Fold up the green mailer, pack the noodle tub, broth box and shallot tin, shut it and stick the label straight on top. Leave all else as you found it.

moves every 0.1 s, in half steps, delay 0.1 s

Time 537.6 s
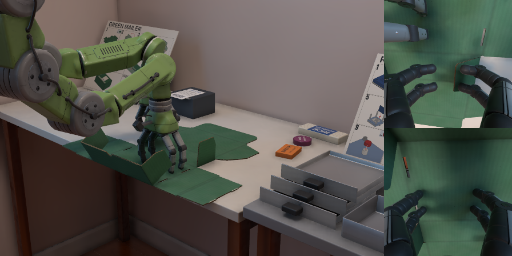C519 R479643596500600501427500568089t518447647i518553646m482552646r482448647e438587531 L473634631508599494427510568038t519527630i518473631m482474630r482527631e401573598

Ri500487501 L482462524504500505500t500495500i500505500m500505500r500495500
L500458517510500513500
L515458524512500514500i500505500m500505500r500495500
Rm500502500 L519468552508500509500t500498500i500505500m500505500r500495500
L519484574508500499500t500498500i500505500m500505500r500495500
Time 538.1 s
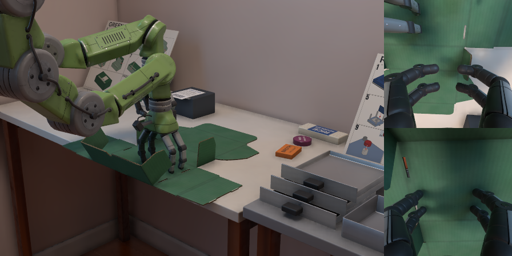C519 R479643596501600501427500568089t518447647i518552646m482552646r482448647e438587531 L472624637501600500427501568028t519522630i518478631m482478630r482522631e404568599

L521500581513500490500i500505500m500505500r500495500
L517522570515500486500t500497500i500505500m500505500r500495500
Ri500487502m500501501 L504544551512500487500t500496500i500505500m500505500r500495500
L498546529510500490500t500496500i500505500m500505500r500495500
L497528510t500496500i500505500m500505500r500495500
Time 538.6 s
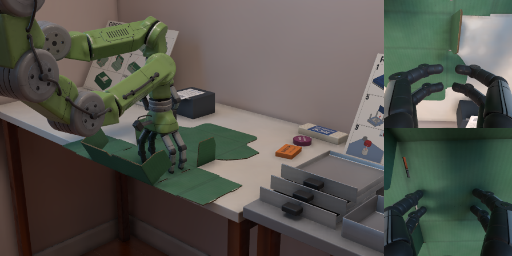C519 R479643596500600501427500568089t518447647i518552646m482552647r482448647e438587531 L476628654509599509427500568017t519518630i518485631m482486630r482514631e407563606

L500508503t500496500i500505500m500505500r500495500
L502502501t500496500i500505500m500505500r500495500
Rm500501500 Lt500496500i500505500m500505500r500495500
Lt500496500i500505500m500505500r500495500
Lt500496500i500504500
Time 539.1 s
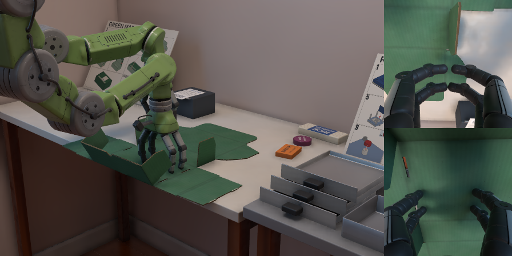C519 R479643596500600501427499568088t518447647i518552647m482552647r482448647e438587530 L476630655510599511427500568002t519511631i518493631m482493631r482507631e405565606

Ri500488501m500501499 L500510500t500495500i500503500
L502536501t500495500r500497499
L500552500t500495500
L496536495t500498498i500505497m500505497r500494497
Rm500499500 L492508491m500506497
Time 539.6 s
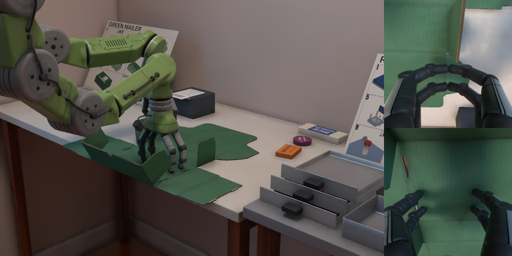C519 R479643596500600501427500568088t518447647i518552647m482553646r482448647e438587531 L475638655510599511427500568000t519506631i518494632m482494631r482506632e405566606

L488486486502500497500
L484476481506500495500t500498499
L480474477508500493500i500504498
Ri500488500 L476474475506500495500t500497498i500505497m500506497r500494496
L475478474506500495500t500489493i500516489m500517488r500483488
